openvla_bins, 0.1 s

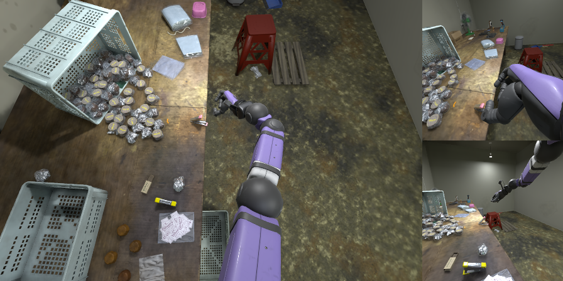R 13 -150 797, -70 23 68, 12 -90 43, 17, tips 17 22 104, 17 73 105, 7 36 87, -9 31 79, -18 32 71. Base. Camera 906, 0 -36 -93

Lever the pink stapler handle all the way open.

128 131 135 128 128 128 47 128 128 128 128 128 128 128 128 128 128 128 128 128 128 128 128 128 128
